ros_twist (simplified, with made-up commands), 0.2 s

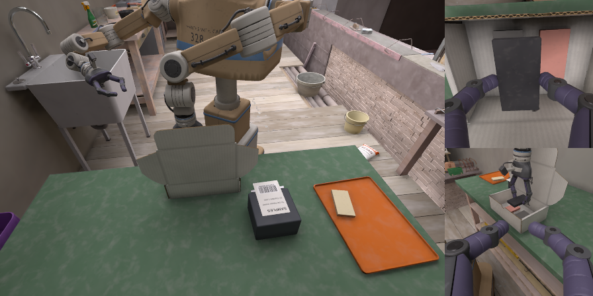R 406 -218 248, 10 96 -25, 99 -11 -1, 22, tips 0 -20 146, 0 19 147. L 446 122 97, -2 0 -100, -57 82 1, 44, tips 0 30 146, 0 -30 146. Base. Camera 855 500 615, -63 -41 -66, -50 86 -5

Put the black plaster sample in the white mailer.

right_twist: {linear: {x: 0.000, y: -0.003, z: 0.000}, angular: {x: 0.00, y: 0.00, z: 0.00}}
right_gripper: {position: 0.022}
right_thumb: {thumb_x: 0.000, thumb_y: 0.000, thumb_z: 0.000}
right_index: {index_x: 0.000, index_y: 0.000, index_z: 0.000}
left_twist: {linear: {x: 0.017, y: -0.029, z: -0.233}, angular: {x: 0.00, y: 0.00, z: 0.00}}
left_gripper: {position: 0.029}
left_thumb: {thumb_x: 0.000, thumb_y: 0.000, thumb_z: 0.000}
left_index: {index_x: 0.000, index_y: 0.000, index_z: 0.000}
cmd_vel: {linear: {x: 0.000, y: 0.000}, angular: {z: 0.00}}
